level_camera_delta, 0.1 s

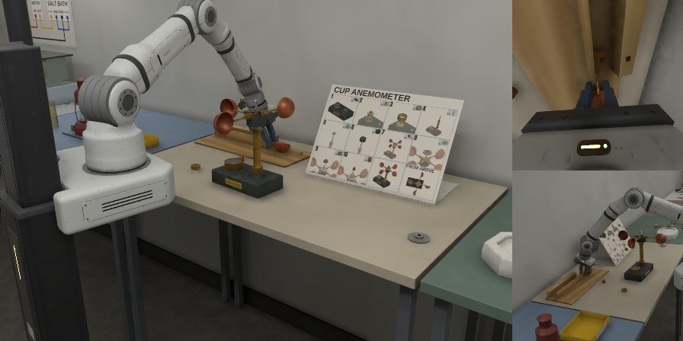R 43 554 1823, 32 94 11, 63 -30 72, 20. Base. Camera 594, -1 34 94, 100 2 0

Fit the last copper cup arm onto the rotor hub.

R502507500500500500500 B500500500
